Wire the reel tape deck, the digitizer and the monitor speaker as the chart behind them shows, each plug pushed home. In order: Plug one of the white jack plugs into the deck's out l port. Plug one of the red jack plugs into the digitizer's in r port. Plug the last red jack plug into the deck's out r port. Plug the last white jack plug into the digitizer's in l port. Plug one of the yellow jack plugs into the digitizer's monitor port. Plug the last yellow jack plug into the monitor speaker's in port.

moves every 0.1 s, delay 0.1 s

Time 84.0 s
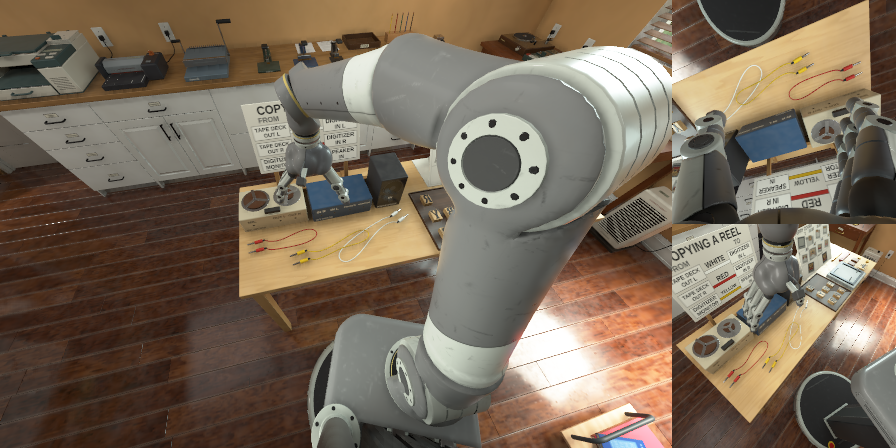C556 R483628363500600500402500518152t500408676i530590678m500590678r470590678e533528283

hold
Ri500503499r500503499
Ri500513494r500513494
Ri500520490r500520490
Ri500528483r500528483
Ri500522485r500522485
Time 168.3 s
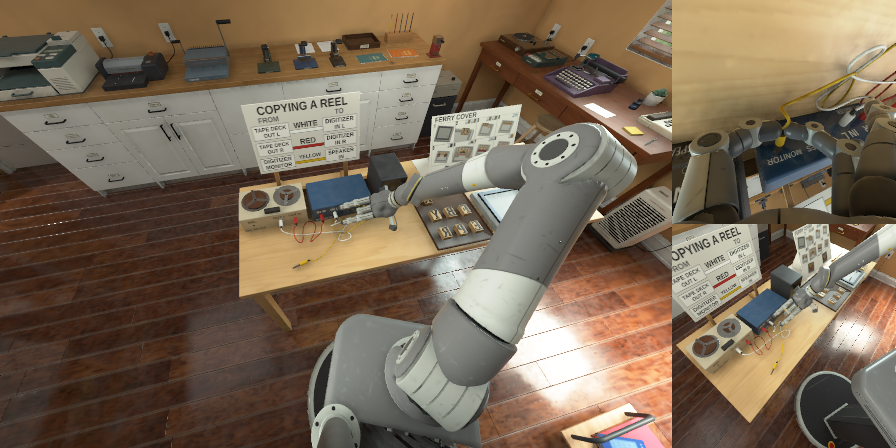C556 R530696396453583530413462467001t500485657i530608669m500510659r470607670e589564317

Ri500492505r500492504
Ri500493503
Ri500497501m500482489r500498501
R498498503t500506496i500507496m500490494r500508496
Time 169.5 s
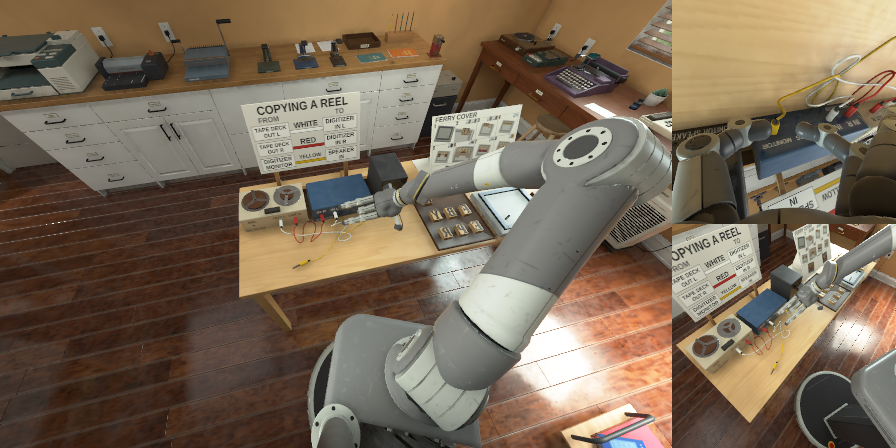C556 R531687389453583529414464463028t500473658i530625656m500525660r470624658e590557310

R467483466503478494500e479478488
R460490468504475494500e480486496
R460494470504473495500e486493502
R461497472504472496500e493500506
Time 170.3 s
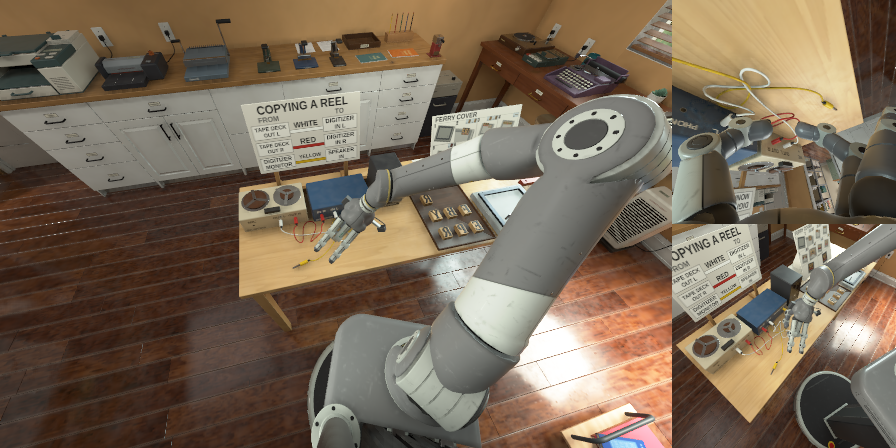C556 R500680363452588504462483409027t500474658i530625657m500524660r470625657e581549308

R461501475505473502500e502519520
R458504473505473502500e499522524
R458509473504475503500e496526528
R462516476503479503500e492529530
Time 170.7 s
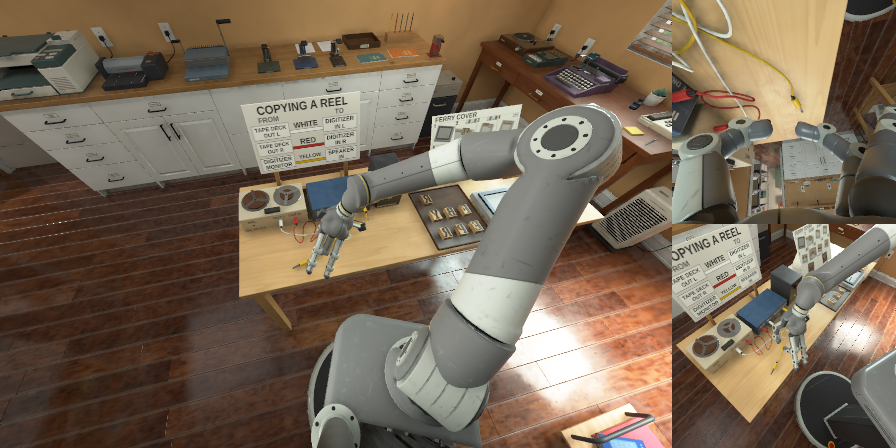C556 R482681351451587490503490401027t500474658i530625657m500524660r470625657e581557316

R470522481503484503500
R482522488502491502500
R493517494
R498509498
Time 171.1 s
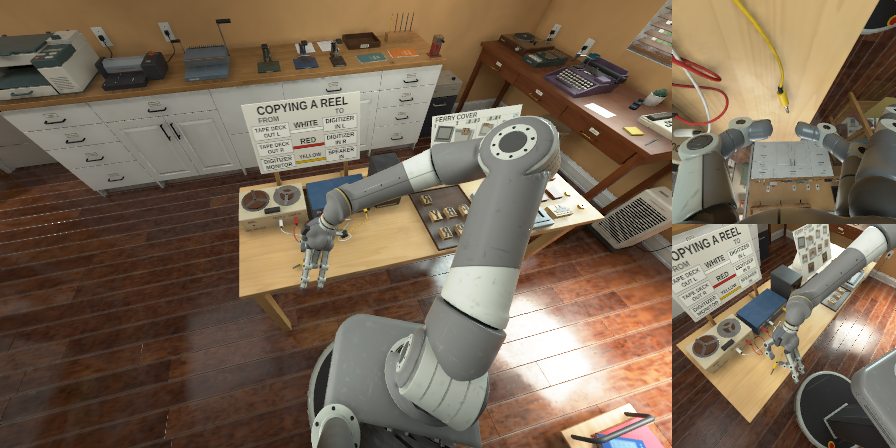C556 R471690344452586483524494403027t500474658i530625657m500524660r470625657e576568328

hold
R501500500500500500500
R501499500
hold
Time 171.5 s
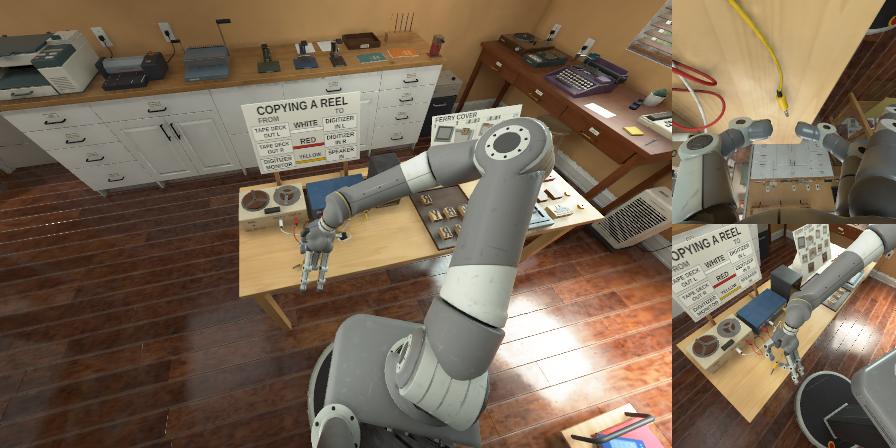C556 R470692344451586483524494403027t500474658i530625657m500524660r470625657e575569329

R500502500
R499509500
R499516501500501500500
R499517501
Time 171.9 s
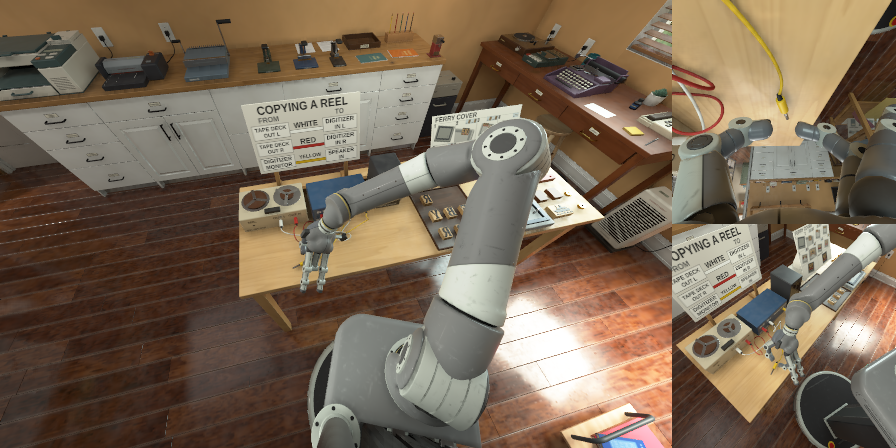C556 R470694344451586483524494403027t500474658i530625657m500524660r470625657e574570330

R500515500
R500512500
R500509500
R500508500
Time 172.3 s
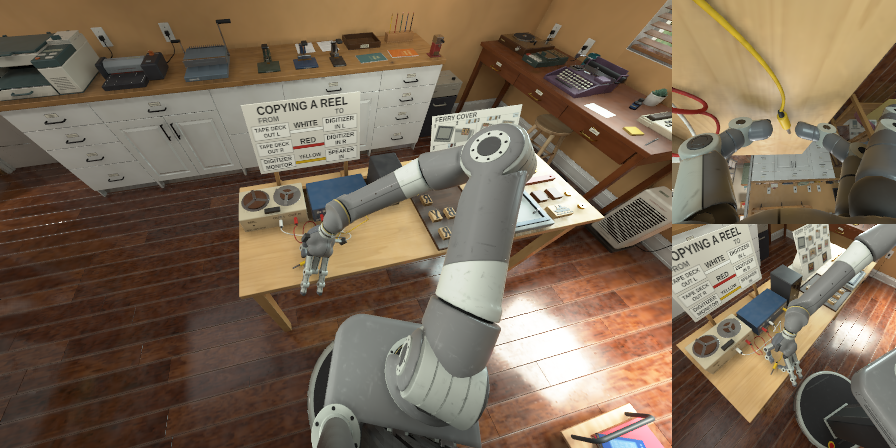C556 R470701344451586483523494403027t500474658i530625657m500524660r470625657e573574333

R501507500
R501504500
Rt500500501
hold
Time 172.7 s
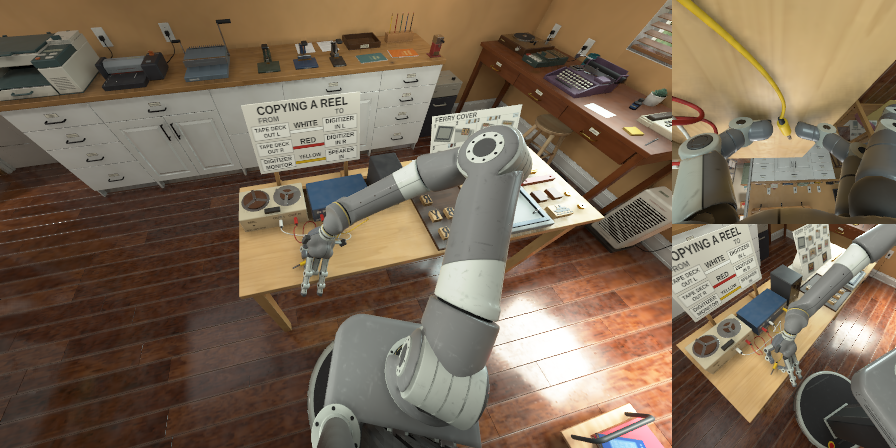C556 R470703344451586484523495403026t500474657i530625657m500524660r470625657e572575334

hold
R501502500499501500500t500504501m500495500
hold
R501502499m500495500
Rt500503500m500495500
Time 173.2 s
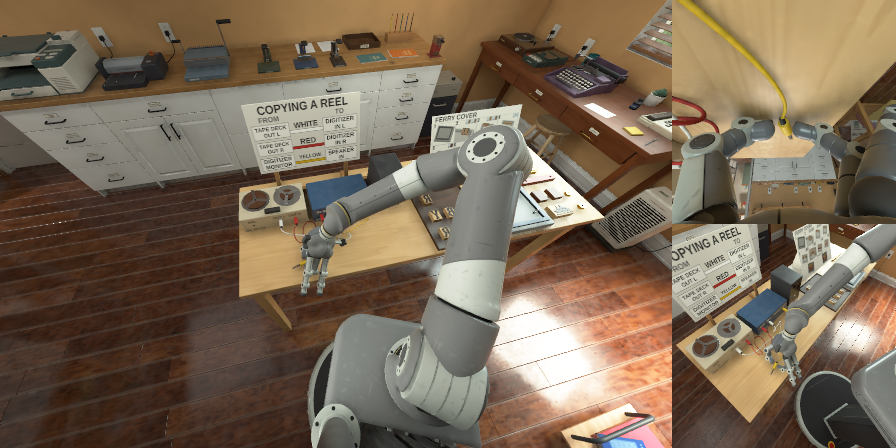C556 R470703344451586484523495403020t500477657i530625657m500520660r470625657e572575334

Rm500495500
Rt500503500m500495500
Rt500503501m500495500
Rt500503501m500495500
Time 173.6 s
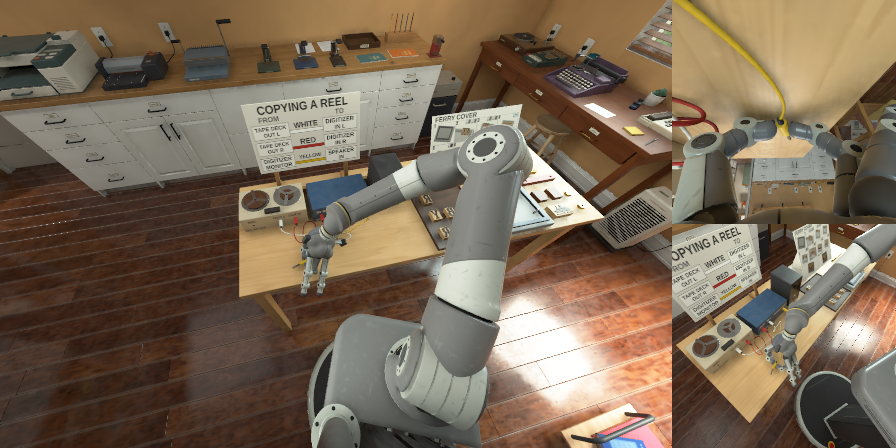C556 R470703344451586484522495403012t500479657i530625657m500515660r470625657e572575334

Rt500499501m500499500
Rt500505497i500498502m500489493r500496503
Rt500512493i500494505m500480486r500493506
Rt500517490i500491508m500474481r500493506
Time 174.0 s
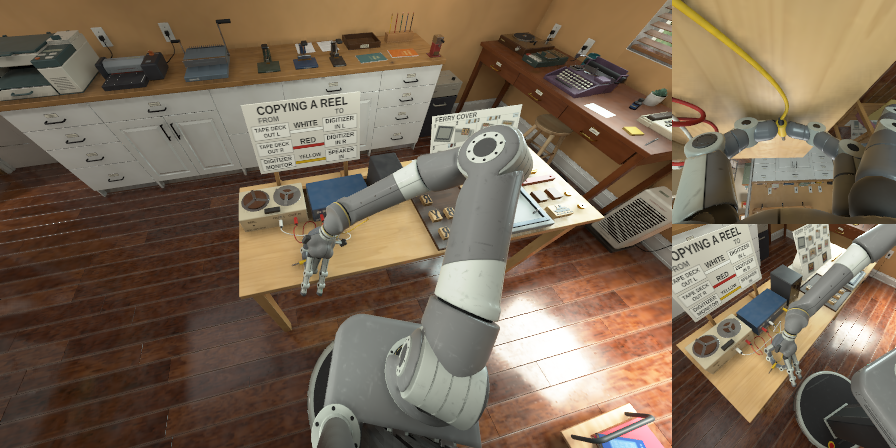C556 R470703344451586484522494403007t500481657i530624658m500511659r470623658e572575334

Ri500492507m500476483r500492506
Rt500518490i500492506m500474482r500492506
Ri500492506r500492506
Ri500494504r500492505
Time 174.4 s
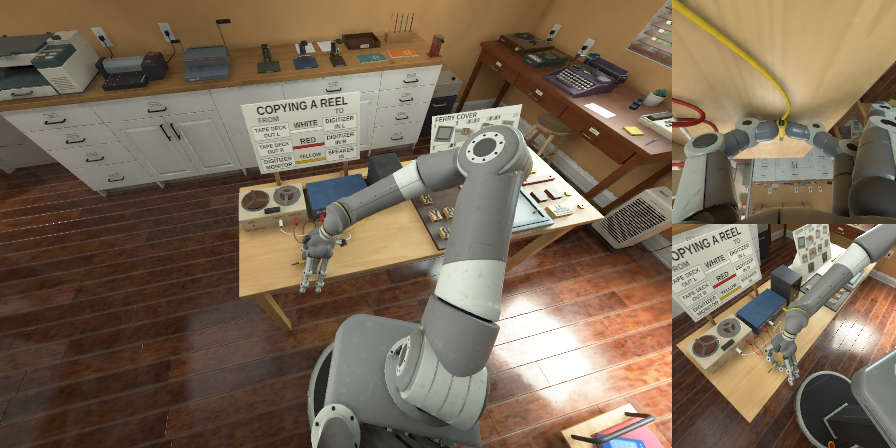C556 R470703344451586484522494403007t500481657i530612667m500512659r470613666e572575334

Rm500473482r500492505
Ri500506495r500510493
Ri500507495r500516488
Ri500507495m500473481r500516488
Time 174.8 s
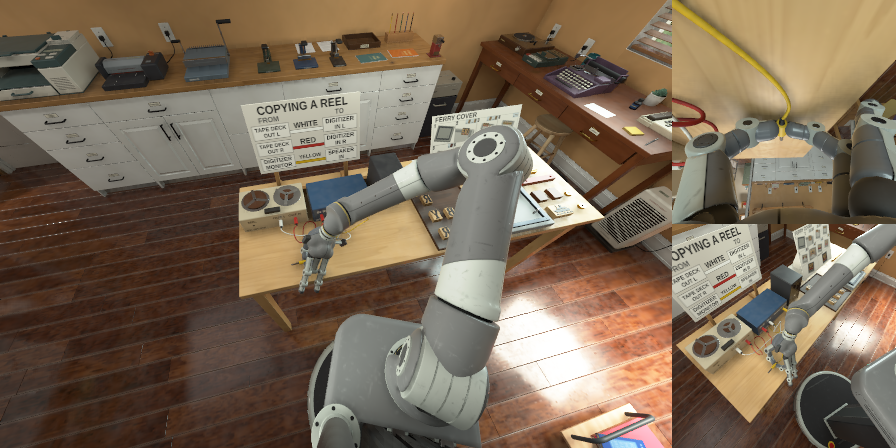C556 R470703344451585484522494403006t500482657i530606671m500511660r470613667e572575334

Ri500507495r500510491
Ri500507495
hold
Ri500506495r500504496
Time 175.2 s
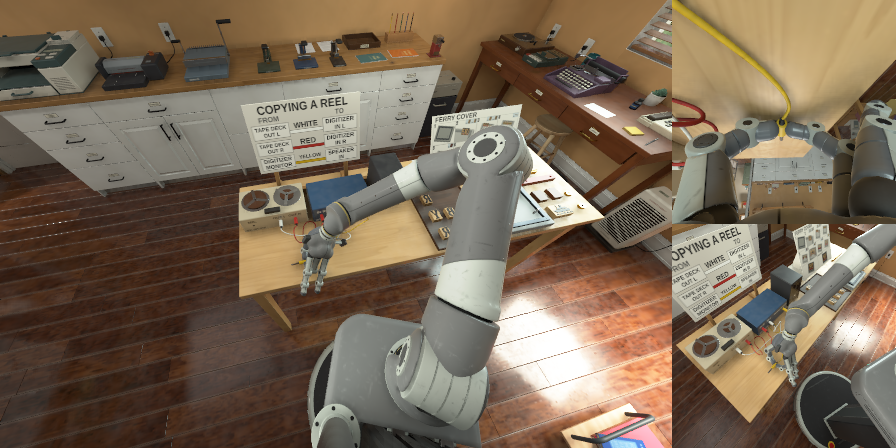C556 R470703344451585484522494403006t500482657i530611668m500511660r470623658e572576334

hold
hold
hold
R502494500
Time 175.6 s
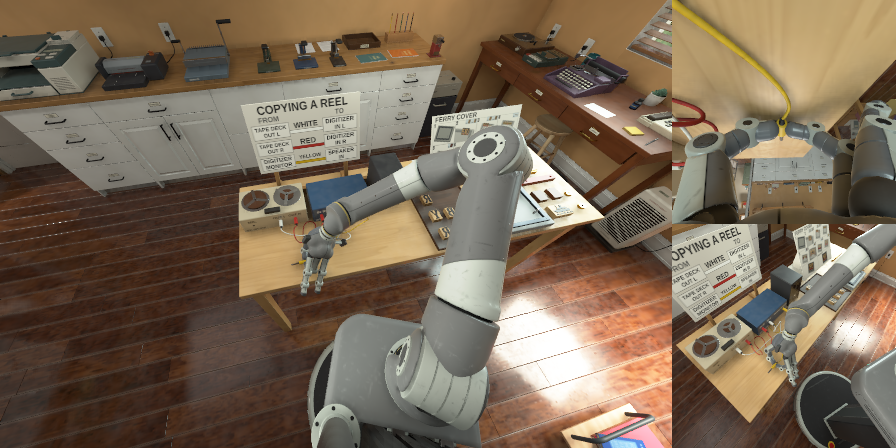C556 R470703344451585484522494403006t500482657i530611668m500511660r470625657e572576334

R507485502500501500500
R518479507499506499500
R530478511498511498500
R540482517498516497500
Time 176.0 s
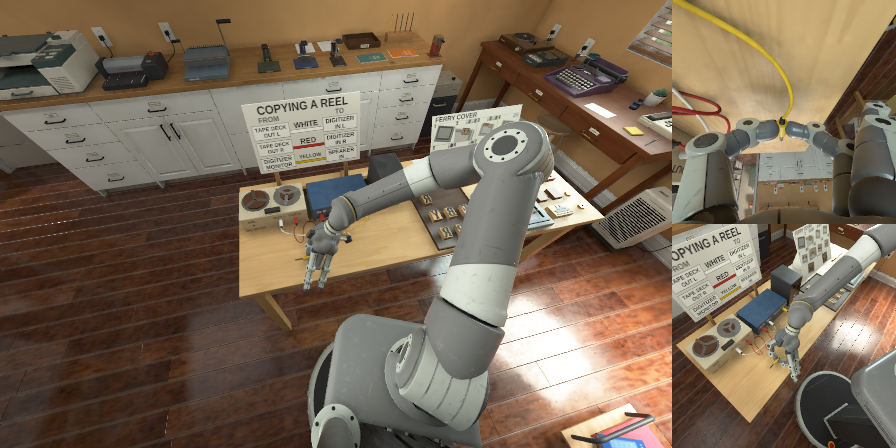C556 R476696346451586486516493402006t500482657i530610668m500512660r470625657e576571330

R547487520497521496500
R550493520497525497500
R549496520497526498500
R547498519497526499500
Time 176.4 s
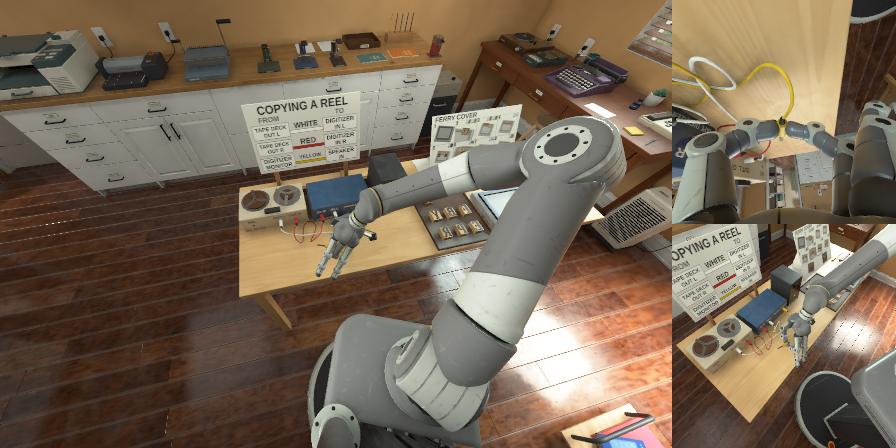C556 R497691355452588499481489402006t500482657i530610668m500512660r470625657e586561317

R546500518497527499500
R545500518497527500500e508488479
R544500518498527502500e510492481
R544500518498527503500e514496482
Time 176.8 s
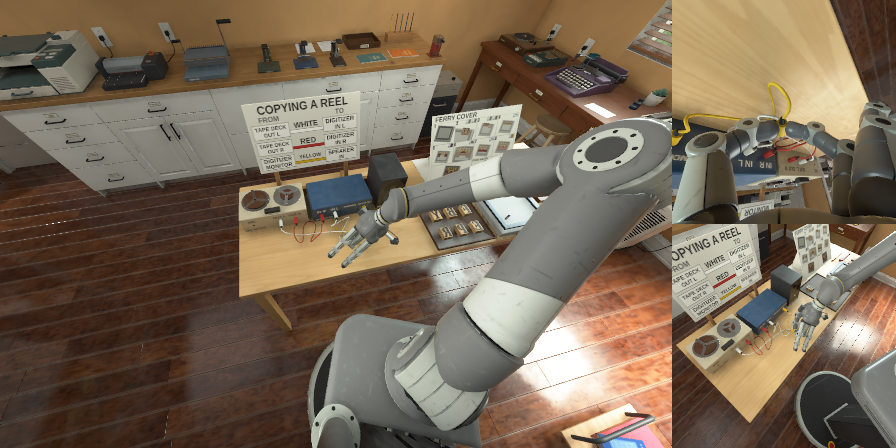C556 R518691364455588514443484419006t500482657i530610668m500512660r470625657e592555307

R545501519498526504500e516500483
R546501521498526505500
R547501522499526506500
R548502525499524507500
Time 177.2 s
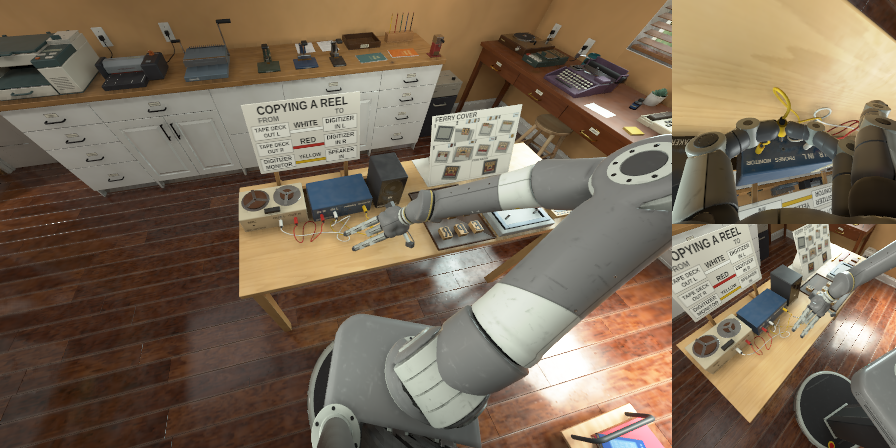C556 R538691373458586530417477450006t500482657i530610668m500512660r470625657e599556298

R545504528499522507500
R537505533500518506500
R526506533500513504500
R515506527500507502500
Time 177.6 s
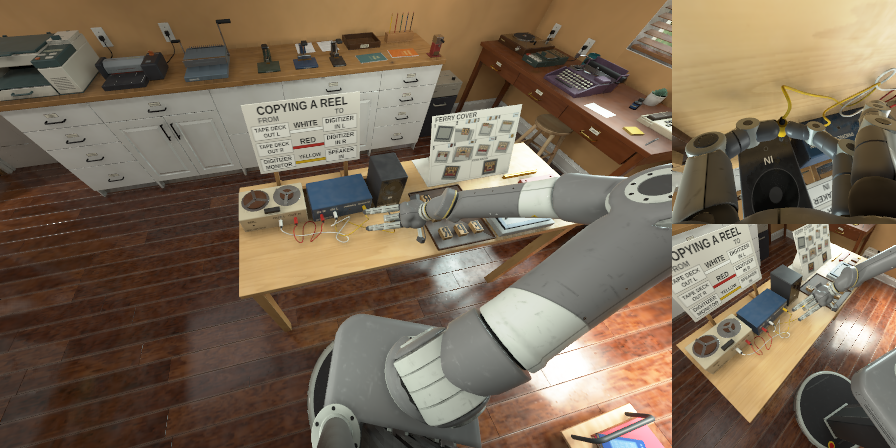C556 R557693386460582541408467478006t500482657i530610668m500512660r470625657e609563295

R505505520
R500502510
hold
R500500500
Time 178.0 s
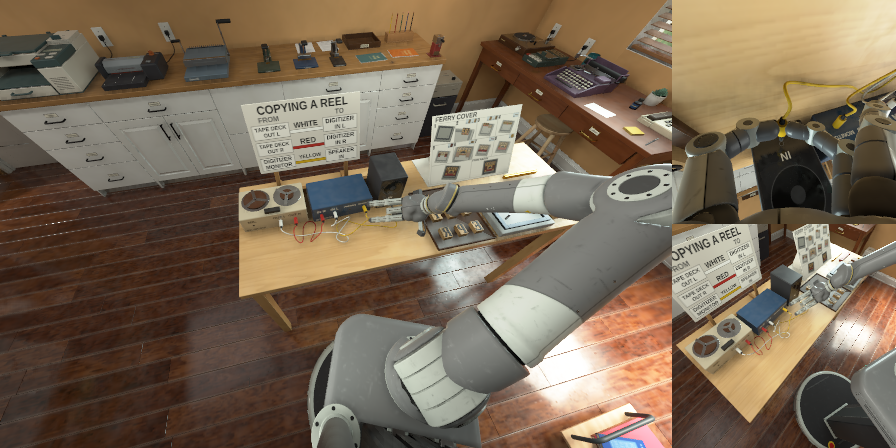C556 R560694393461582543408466481006t500482657i530610668m500512660r470625657e610567299

R500500500
R499500501
R498500505
R498500509499499500500
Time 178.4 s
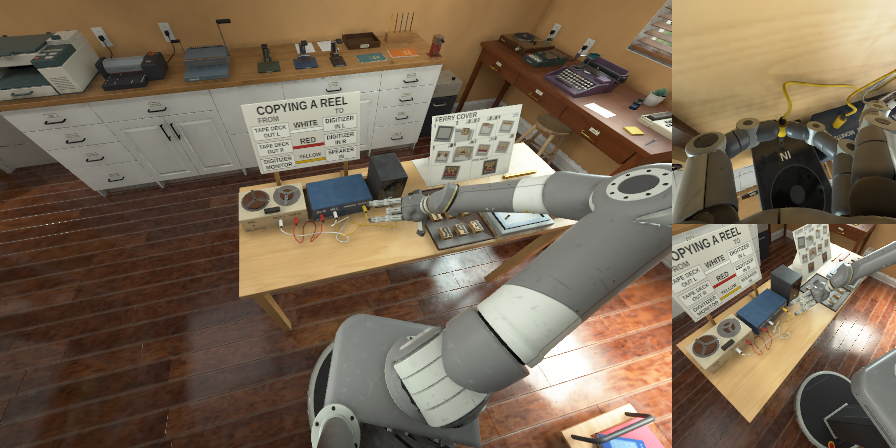C556 R559694394461581543408466481006t500482657i530610668m500512660r470625657e610567299

R498500510498499500500
R498500508
R499500506
R499500505
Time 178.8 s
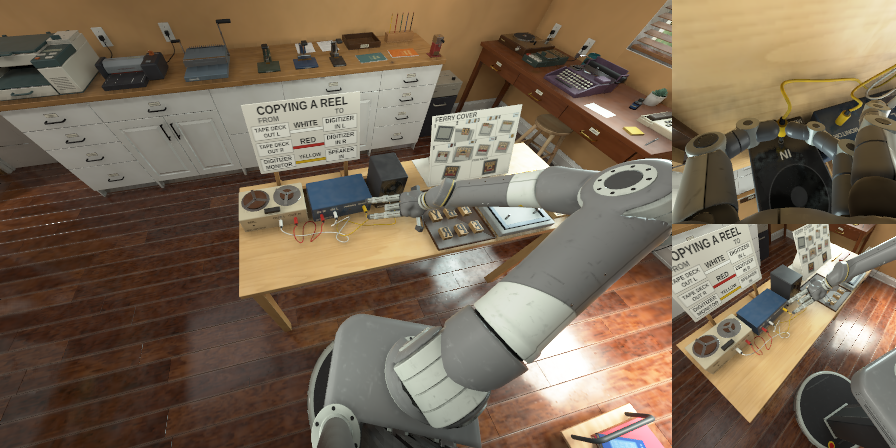C556 R558694398461582541408465481006t500482657i530610668m500512660r470625657e608568302

R499500505
R499500505
R499500507
R499500509
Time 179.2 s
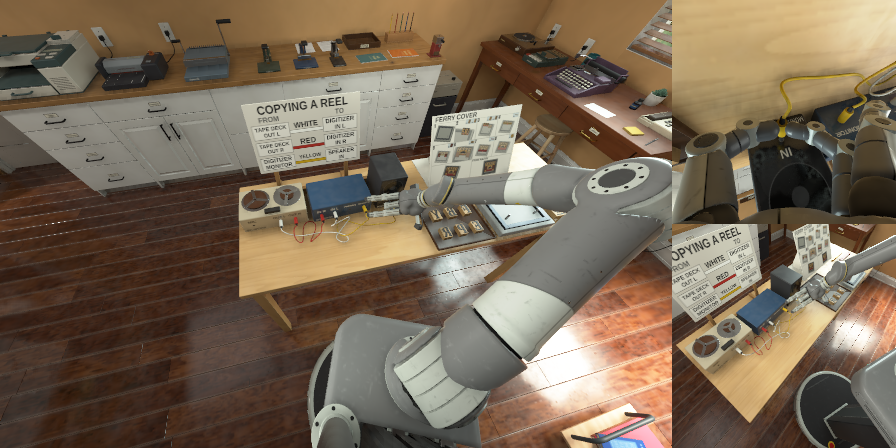C556 R558694400461582541408465481006t500482657i530610668m500512660r470625657e607569304

R499500510
R498500511501499499500
R498500511
R498500513
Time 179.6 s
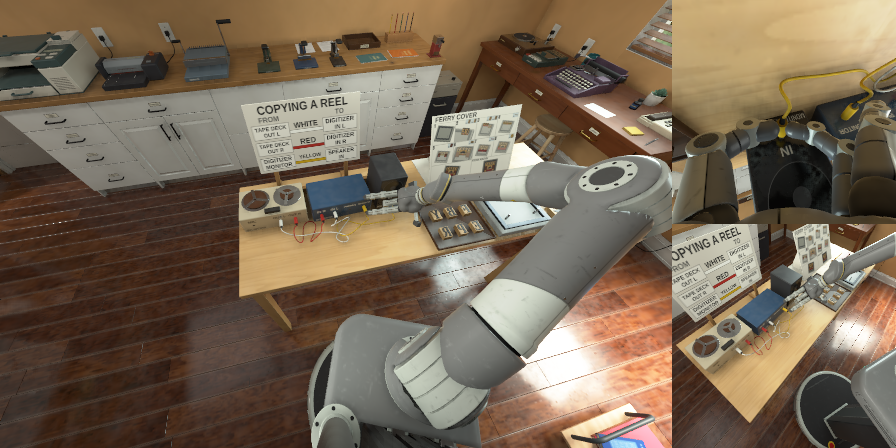C556 R557695403461582541408466480006t500482657i530610668m500512660r470625657e606570307

R497500516
R497500515
hold
R499500509
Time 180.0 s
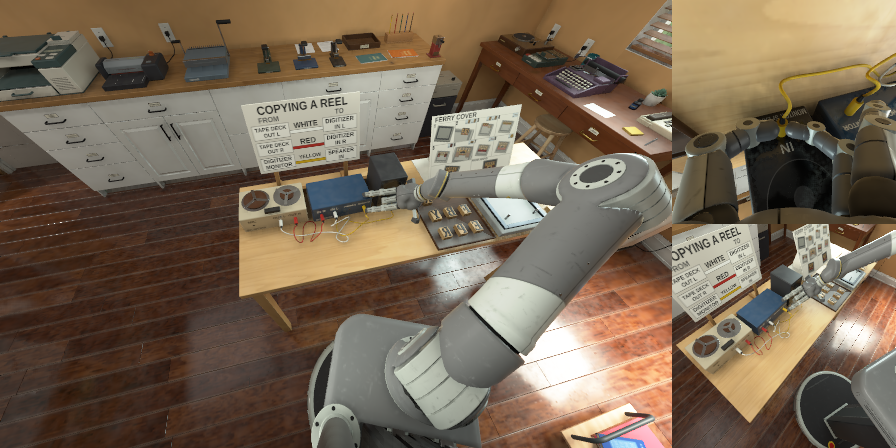C556 R556695407460582540408466480006t500482657i530610668m500512660r470625657e605571309

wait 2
R500500507t500509495i500504498m500485491r500501499
R500500504t500500501i500501500m500499500r500501500
R501500503t500498500m500501500
R501499501500500500500t500497500i500499501m500503500
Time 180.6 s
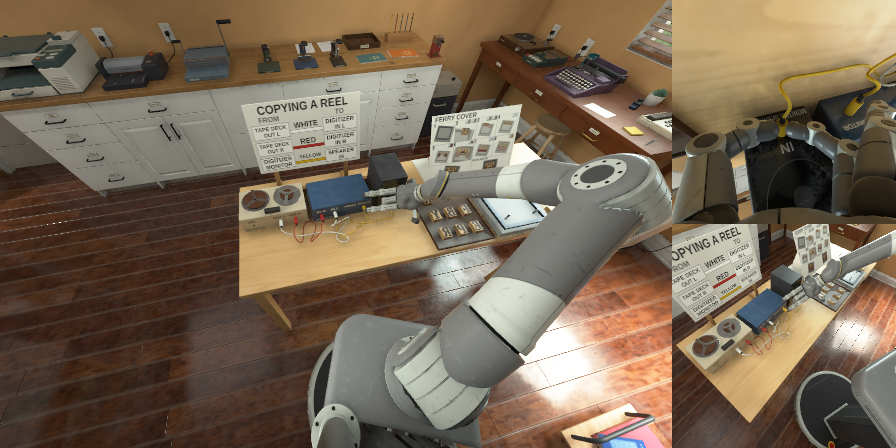C556 R557694406461582541408466480006t500482657i530612667m500512660r470625657e605571309

R502497496t500495500m500504500r500499501
R504492494t500492500i500503498m500510500
R505483493499500500500t500485500i500508494m500517500r500500501
R505474491498500498500t500488501m500516500
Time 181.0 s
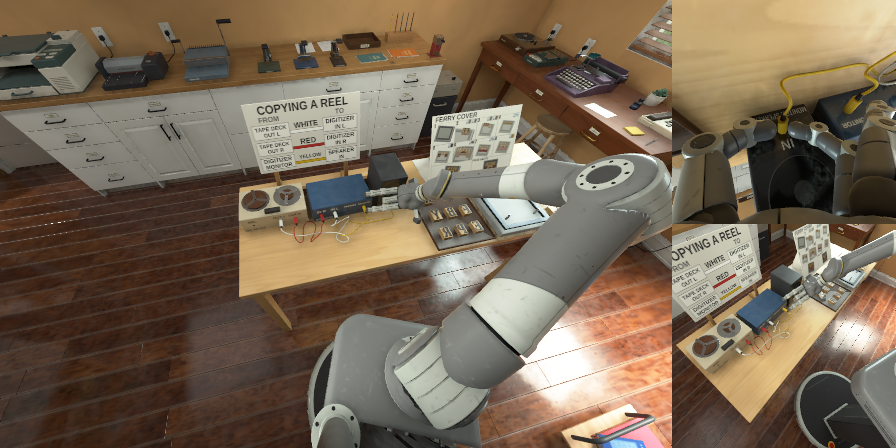C556 R558693405461582541408466480016t500477657i530612668m500517660r470624657e606569306

R503464489493500493500i500506495
R499459488488500489500i500505495e454455496
R496457489486500486500t500498500i500505496e449459497
R498458488485500486500e450466498
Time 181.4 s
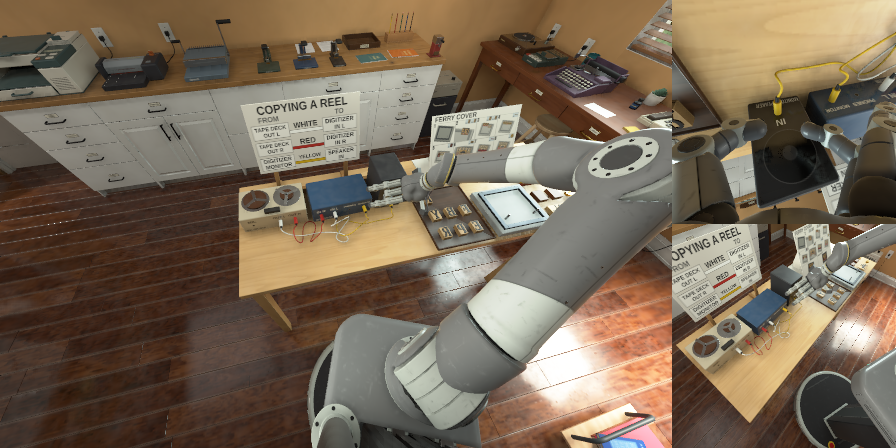C556 R559678400469589533405473483042t500466658i530618663m500532660r470623658e594554302

R499465492489500490500i500504497
R499475497493500494500i500505496
R500487499i500504496r500502498
R500495500
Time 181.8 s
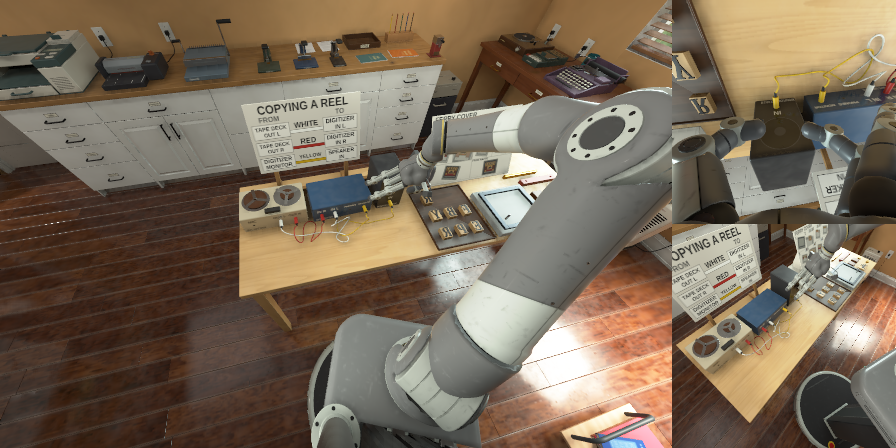C556 R559663396483597519402485486044t500465658i530622660m500532660r470623658e579543301

Ri500503497
Ri500505496
Ri500503497
Ri500503497
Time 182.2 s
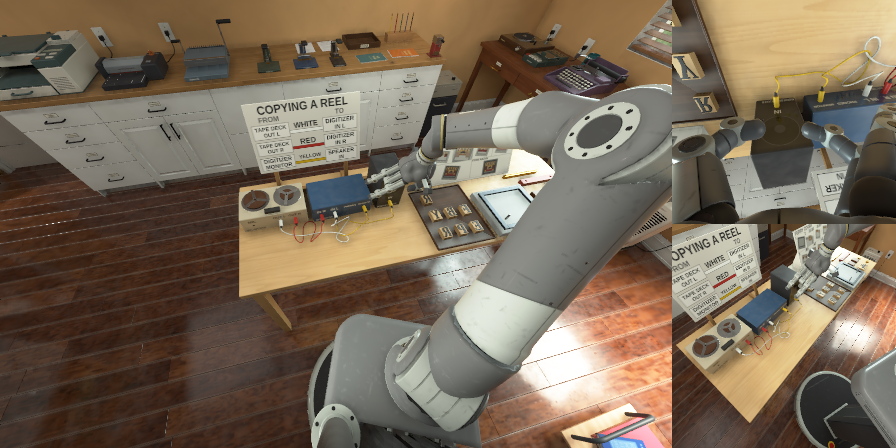C556 R559662396483597517402486486044t500465658i530622659m500532660r470623659e578543300

Ri500501499
hold
hold
hold
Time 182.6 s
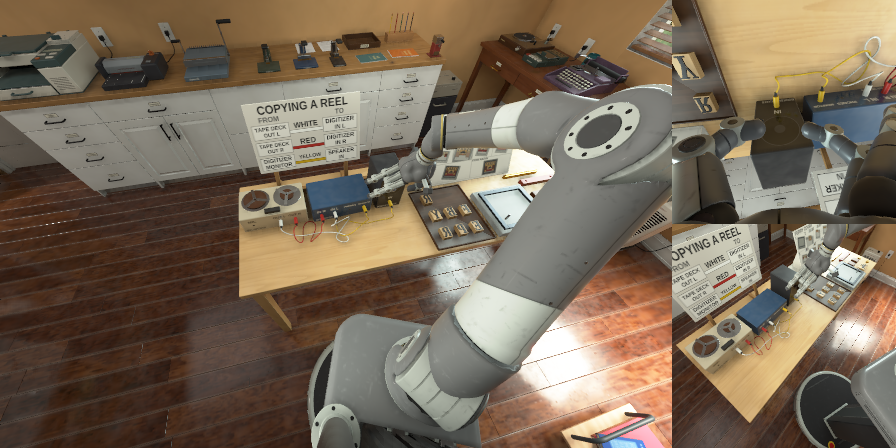C556 R559662396483597517402485486044t500465658i530625656m500532660r470623659e578543300

hold
hold
hold
hold
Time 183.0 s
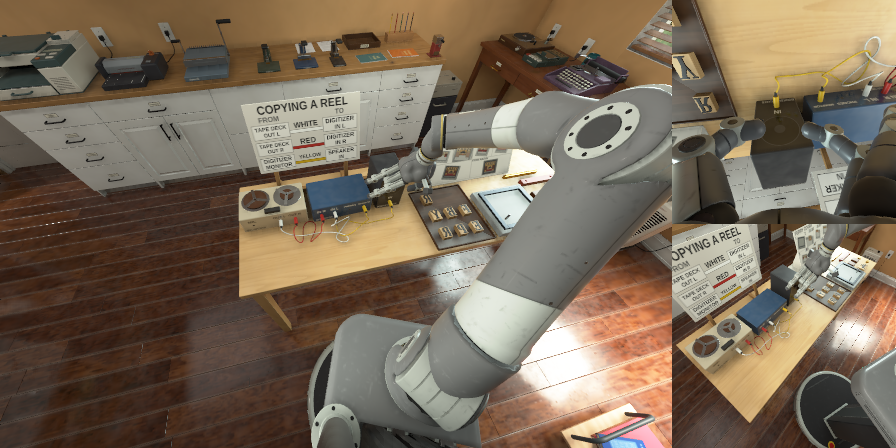C556 R559662396483597517402485486044t500465658i530625656m500532660r470623659e578543300

done
